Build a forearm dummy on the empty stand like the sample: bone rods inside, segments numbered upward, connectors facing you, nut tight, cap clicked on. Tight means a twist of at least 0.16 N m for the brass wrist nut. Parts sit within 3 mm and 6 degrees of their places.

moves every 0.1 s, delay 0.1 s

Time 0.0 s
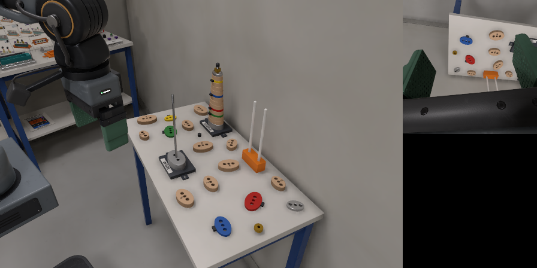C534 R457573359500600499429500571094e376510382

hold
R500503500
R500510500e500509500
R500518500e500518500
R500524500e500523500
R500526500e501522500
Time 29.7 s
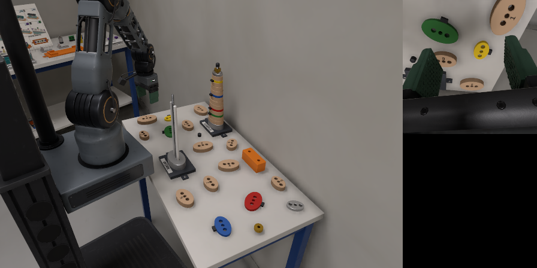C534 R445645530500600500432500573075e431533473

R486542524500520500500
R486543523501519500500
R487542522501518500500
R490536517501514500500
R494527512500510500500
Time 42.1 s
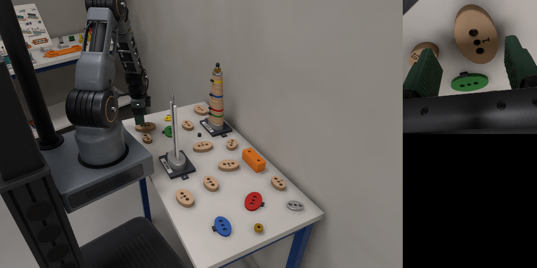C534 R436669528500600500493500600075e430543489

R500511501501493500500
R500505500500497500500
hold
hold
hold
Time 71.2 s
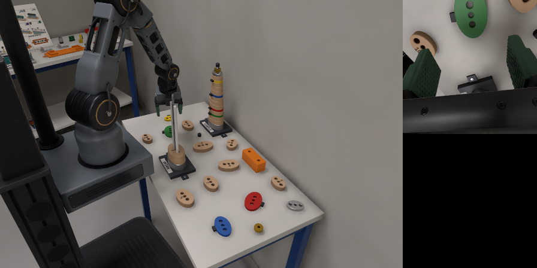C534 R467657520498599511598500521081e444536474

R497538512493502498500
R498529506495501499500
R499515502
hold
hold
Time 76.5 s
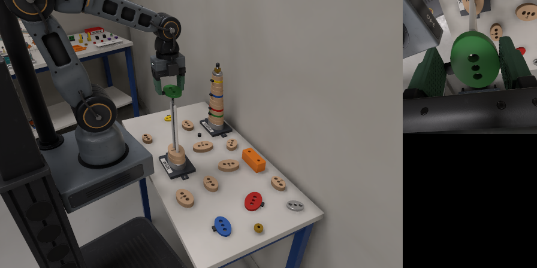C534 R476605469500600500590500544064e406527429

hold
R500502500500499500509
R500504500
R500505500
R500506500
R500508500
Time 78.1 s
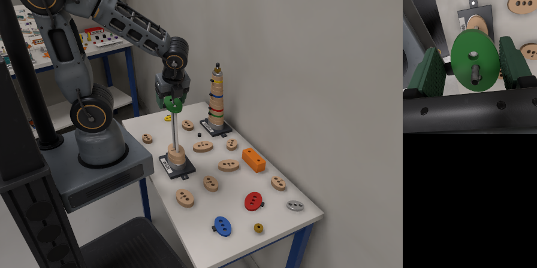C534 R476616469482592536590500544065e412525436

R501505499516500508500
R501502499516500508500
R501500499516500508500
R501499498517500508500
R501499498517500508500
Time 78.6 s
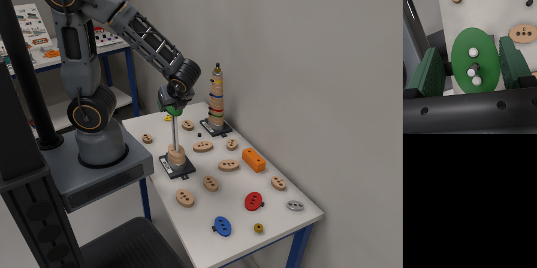C534 R476617468470574561590500544065e425525439

R501499498517500508500
R501501498516500508500
R501509498514499507500
R501519498511499506500
R501534498506500504500
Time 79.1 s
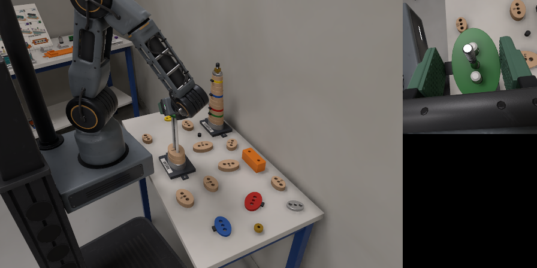C534 R476619467461548579590499544065e442527436

R501545499
R501551499
R501552499
R501548499
R501542499
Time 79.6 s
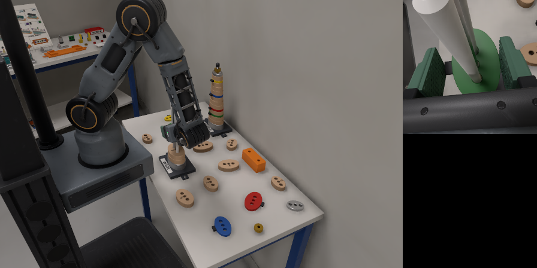C534 R476643467460544581590500544064e467539432

R501533499
R501524499
R501517499
R501512499
hold
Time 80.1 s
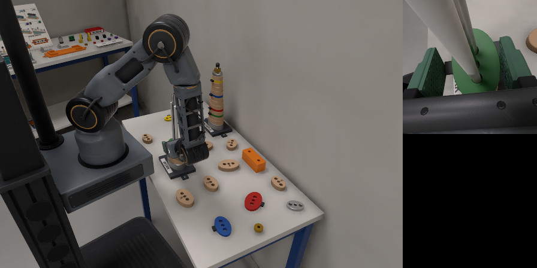C534 R476658467460544580590500544065e481551429

hold
R501500500
hold
R501500500500500500514
R501500500500500500512
hold
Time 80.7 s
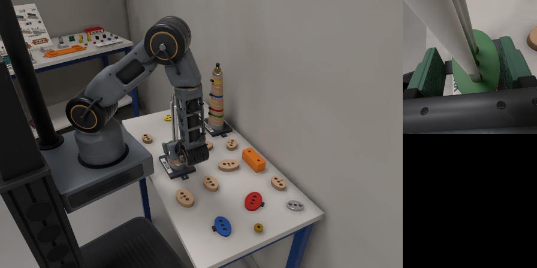C534 R476658467460545580590500544064e482552429

hold
hold
hold
R500499499
R502495494498497499500
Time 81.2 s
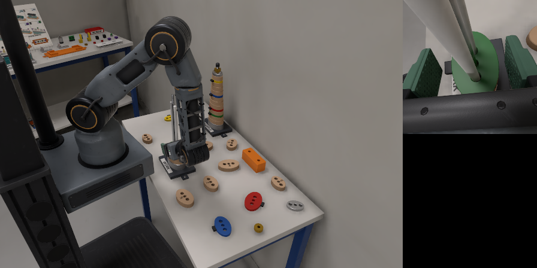C534 R476658467460545580590500544076e482552429

R505491489495493497500
R510487486493489496500
R514484486491487495500
R517484489490486494500
R519486493491485493500
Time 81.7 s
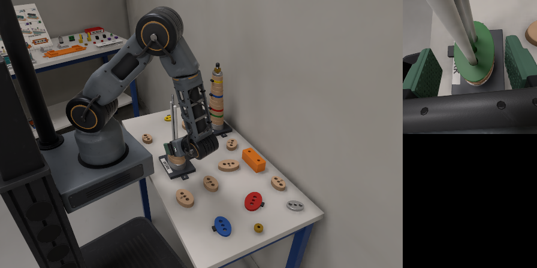C534 R480653462453554569583500556076e476546431

R521489499491484492500
R522492504492485492500
R520494509492485491500
R519496511493485491500
R516498515493485490500
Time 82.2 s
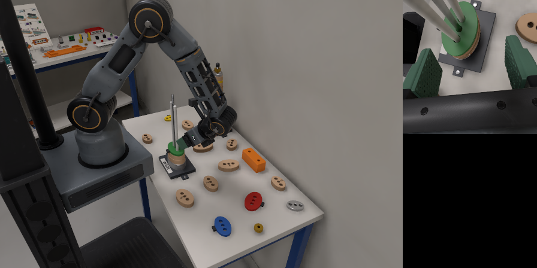C534 R491648462446571545564500577076e471541439

R514500517494485490500
R511501518494485490500
R510503519494485489500
R507505520495485489500
R505507521496485489500
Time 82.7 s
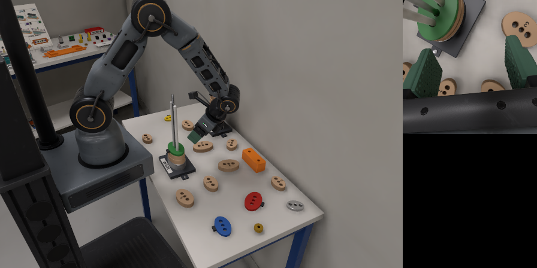C534 R498648470451584522541500591076e469540448

R504510520497486489500
R503512519497485488500
R501514518498485488500
R500516518499485488500
R500518517499486488500
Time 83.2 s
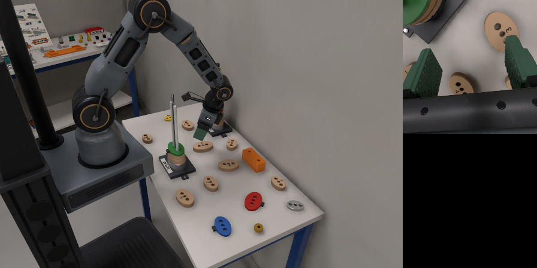C534 R500654481466594505514500599076e467541457

R500519516500486488500
R500521515501485488500
R500523513501485488500
R500525511501486489500
R500524509502487490500
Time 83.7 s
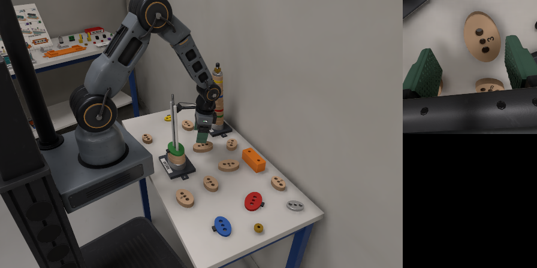C534 R500664489487599498487500599076e467544465

R500521505502489491500
R501516503502492493500
R501509501
R500503500
hold
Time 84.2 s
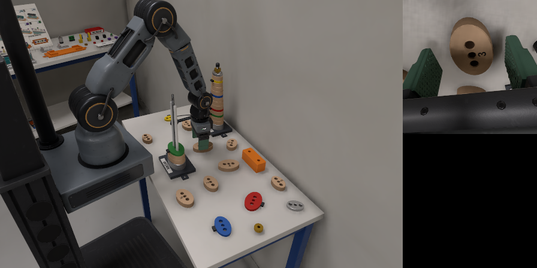C534 R500674492500600500470500595076e469548470

hold
R500508500
R499515500500499500500
R499517500
R499513500
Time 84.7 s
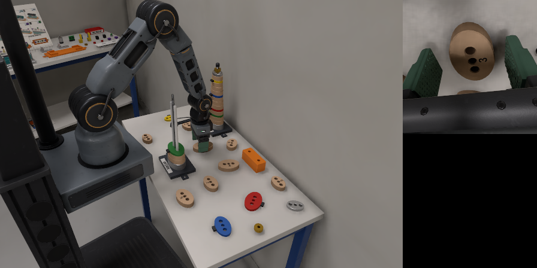C534 R500677492500600500470500595076e471550471

R500508500
R500503500
hold
hold
hold
R500500500500500500472
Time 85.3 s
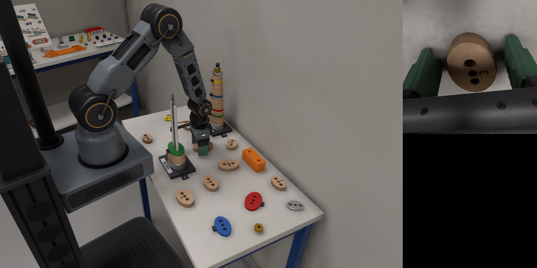C534 R500681492500600500470500595076e472552473

hold
hold
hold
hold
hold
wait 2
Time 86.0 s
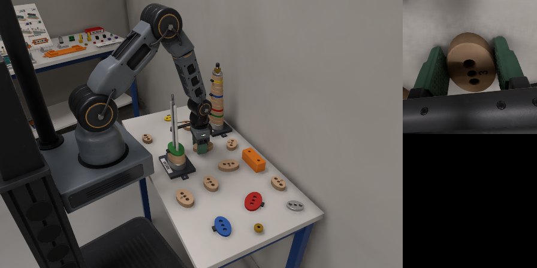C534 R500681492500600500470500595054e472552473

R500498500
R500490500
R500479500500499500500
R499469501500494500500
R498463502500488500500
R497465503500487500500
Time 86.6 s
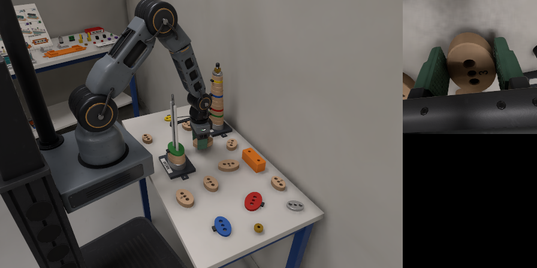C534 R500673492500600500466500594054e468547470

R498472503500489500500
R499484502500493500500
hold
hold
hold
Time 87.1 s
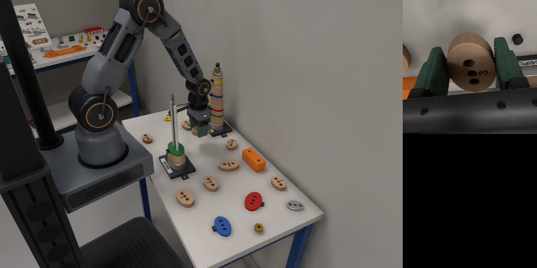C534 R499661493500600500452500587054e461540466

hold
R499487501500495500500
R497474503500489500500
R495463504500484500500
R495461504500482500500
R495460503500481500500
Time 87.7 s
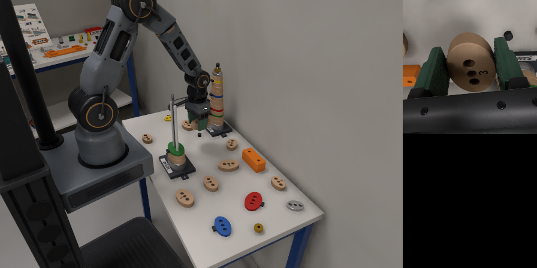C534 R498652494500600500440500580054e455535462

R495461502500481500500
R495461501499481500500
R495461499499481501500
R495463497500481501500
R496463496500480500500
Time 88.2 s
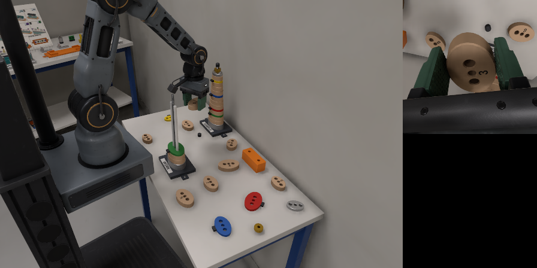C534 R495631495500600500416500555054e442529454

R495464493500481500500
R495463491500481500500
R495464489500481500500
R494465486500481500500
R493466483500481500500
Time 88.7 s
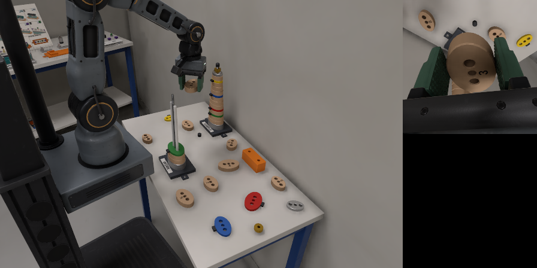C534 R493612491500600500403500522054e431525445

R492468480500481500500
R491471475499481500500
R489476471499481500500
R485485466500481500500
R483496463500481500500
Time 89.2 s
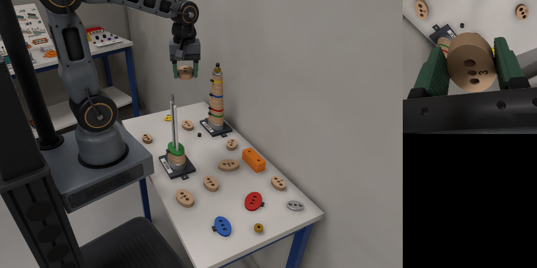C534 R488596479500600500401500487054e418525436

R483510465500482500500
R486521471499484500500
R491524482499488500500
R496520492499493500500
R499511498
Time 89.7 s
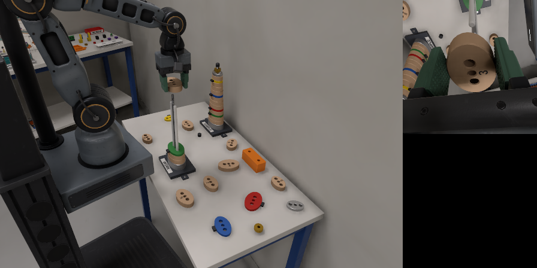C534 R480601463500600500409500458054e405527431

R500504500
hold
hold
R500502500500500500509
R500504499
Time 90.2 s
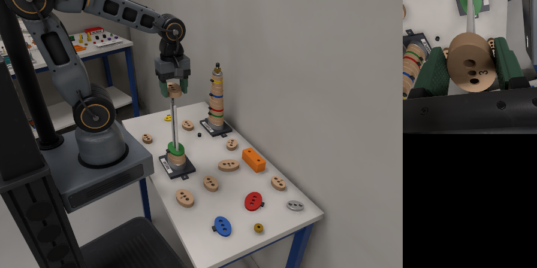C534 R480604463500600500410500456054e406527432

R500506499
R500507500
R500508500
R500509500
R500511500
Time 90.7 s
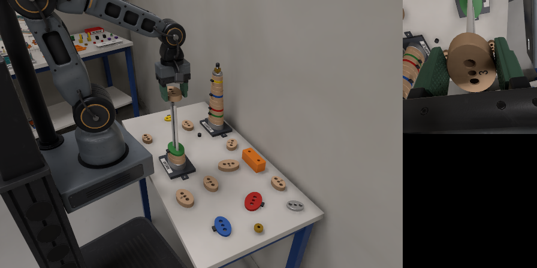C534 R480608463500600500410500456054e407527432

R500511500498501499500
R501509500493501497500
R501507499489500494500
R500507499486500493500
R499508499484500492500
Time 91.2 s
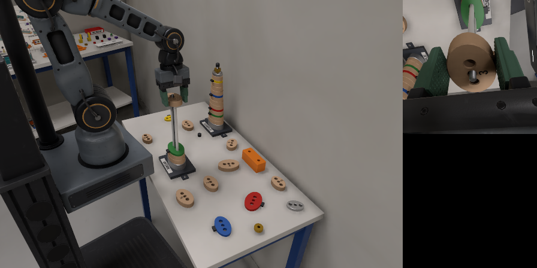C534 R480613463506599488410500457054e410526432

R500509499483500492500
R500508499482500492500
R500508499482500492500
R500506500483500492500
R500503500482500492500
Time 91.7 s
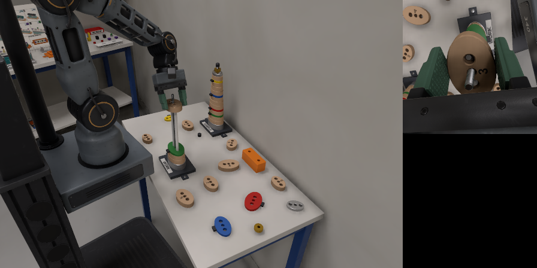C534 R480617463520589458410500457054e418525434

R499501500482500492500
R499500501483500492500
R499499501483500492500
R499499501482500492500
R499499501482500492500
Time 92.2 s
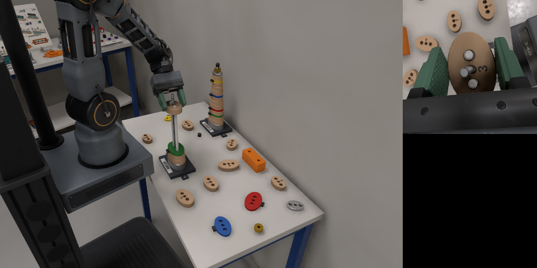C534 R480617463533567433410500456054e427525444

R499501501483501492500
R499507501484501492500
R499524501489500495500
R499541501495500498500
R500551501
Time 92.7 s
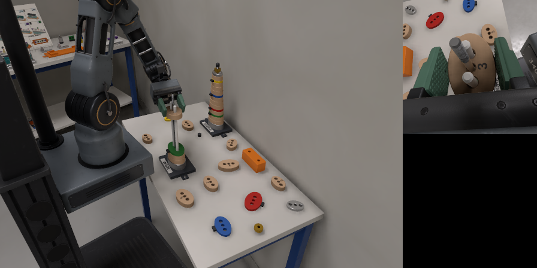C534 R480623463540543419410501456054e436529461

R500553501
R500551501
R500545501
R499536500
R500526501
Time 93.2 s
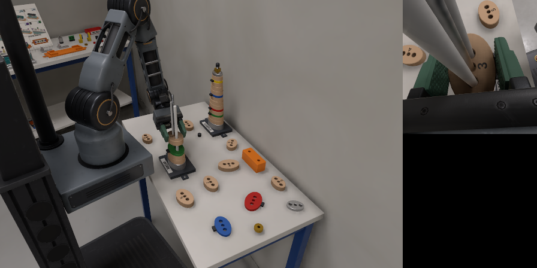C534 R479649463539543418410500457054e448544483

R500518500
R500512501
R500506501
hold
R500501500
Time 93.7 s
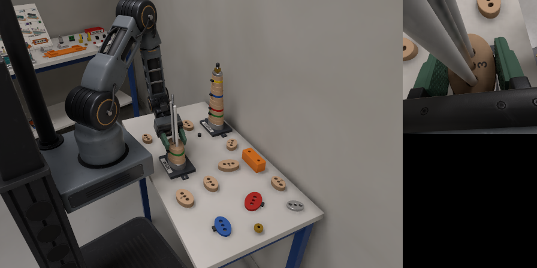C534 R479656463539543419410500457054e452551490

hold
R500501500500500500524
hold
hold
hold
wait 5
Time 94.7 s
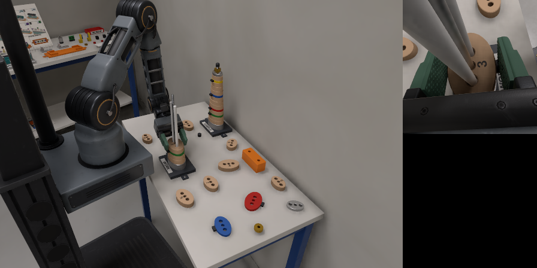C534 R479656464539543418410500457065e452551490

hold
R499498501
R496492509502502501500
R492484519505504503500
R493474530508507504500
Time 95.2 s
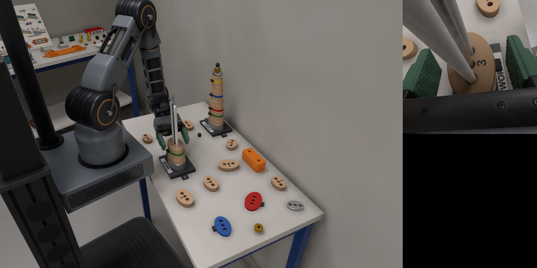C534 R479655465538544419409500458078e451550489

R498469535510509504500
R516473531512511504500
R535481521513511504500
R548493506514512504500
R551502492515512503500
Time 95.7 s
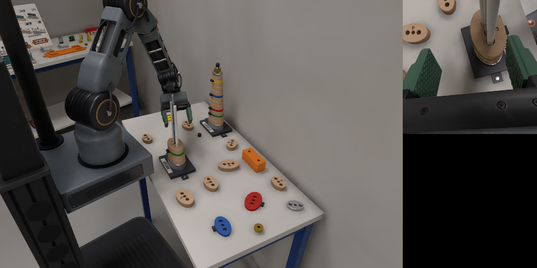C534 R484642480522561424404500473078e448540478

R549507479515512502500
R544508470515512502500
R535510462515512501500
R529512456516512500500
R524515454516512499500
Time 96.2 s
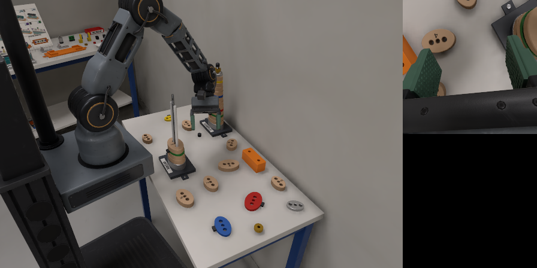C534 R507645469503580440400500495078e461540466

R524517454515513499500
R525520456515513498500
R527522457515513497500
R529523457515512496500
R530523458514512496500
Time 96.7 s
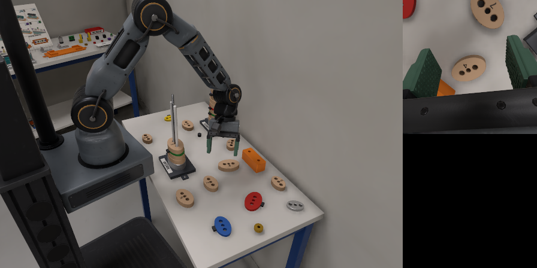C534 R520654445493594466402500518078e470542450

R531525459514512496500
R531525460513511495500
R530525462512510495500
R528525464511509495500
R521522473508507496500
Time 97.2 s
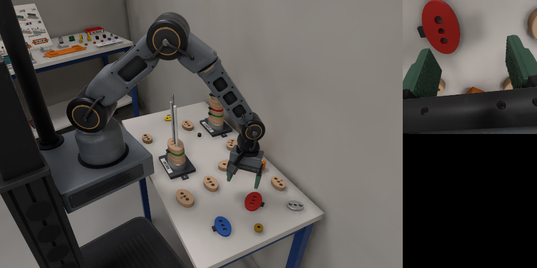C534 R537667424496600491408500538078e483552433

R515518482505505497500
R508511492
R503504497501501499500
hold
hold
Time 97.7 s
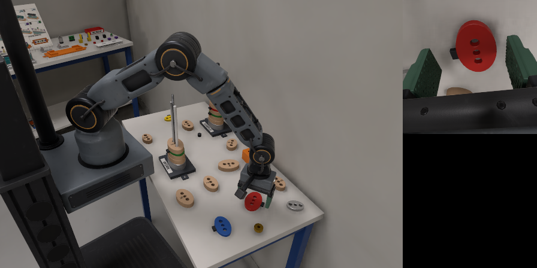C534 R543674415500600500411500546078e488560426

hold
R499500501
R499504502
R499512503500499500500
R499517502
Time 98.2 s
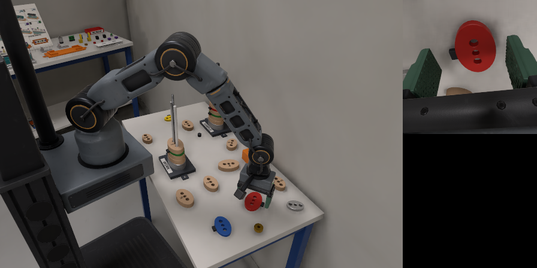C534 R543675416500600500411500546078e488561426

R499517501
R500511500
R500505500
hold
hold
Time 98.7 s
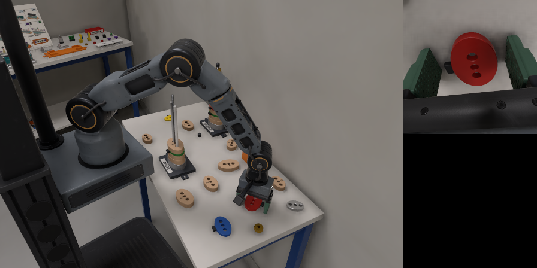C534 R543681416500600500411500545078e490565426

R500500500500500500478
hold
hold
hold
hold
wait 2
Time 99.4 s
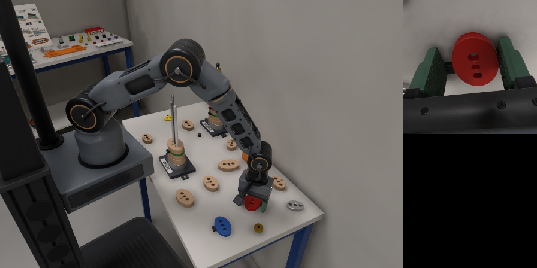C534 R543681416500600500411500545062e490565426

hold
R500498500
R500489500
R499478501500501500500
R495469505500507500500
R490466508500512500500
R489467509500514500500
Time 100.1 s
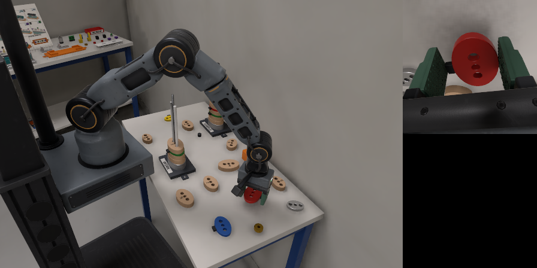C534 R542671418500600500414500551062e487559427

R490474507500512501500
R494486504500507501500
R498495502
hold
hold
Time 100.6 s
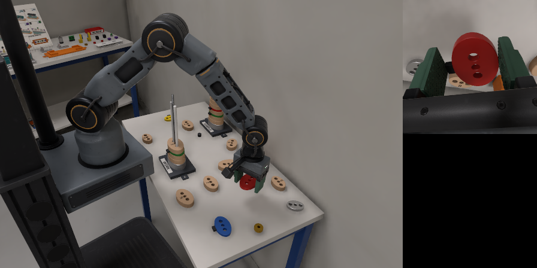C534 R538662420500600500422500562062e480550429

R496489504500506500500
R491477507500512500500
R486467511500516500500
R484465512500518500500
R484464512500520500500
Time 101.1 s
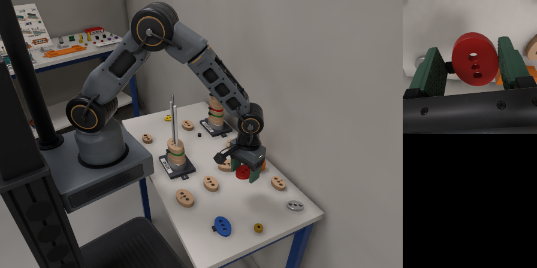C534 R534652423500600500434500575062e474544431

R484465512501520501500
R484466513501520501500
R484466513500520501500
R484468512500519500500
R484469513500519500500
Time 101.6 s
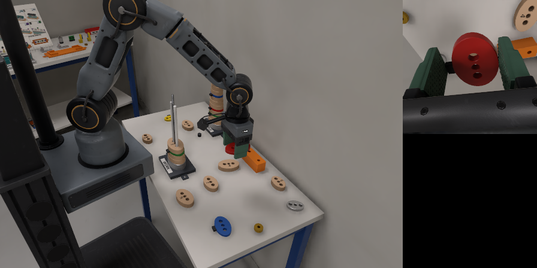C534 R526634430500600500465500594062e459534435

R484469513500520501500
R484469513501520501500
R483470513501520500500
R482471514500520500500
R481471515500520500500
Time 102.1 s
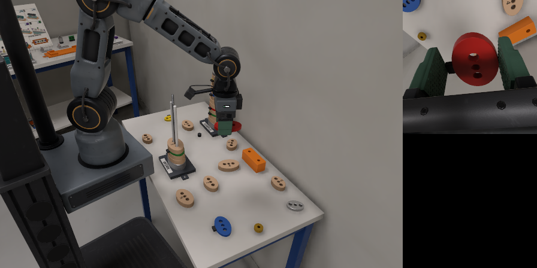C534 R517618437500600500501500600062e444527438

R481472515500519501500
R480474515500519501500
R479474516500520501500
R477475518501520500500
R476476519501520500500
